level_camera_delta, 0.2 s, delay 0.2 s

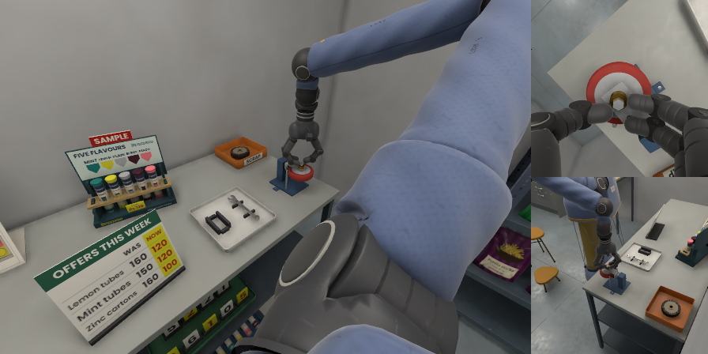R 138 450 762, 1 100 0, -100 1 -4, 15, tips 0 -20 158, 15 18 160, -15 17 160. Base. Head -62 34. Camera 580, 0 56 83, 100 0 0

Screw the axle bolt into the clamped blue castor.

R495500497500412500501t500500500i500500500m500500500 E500500
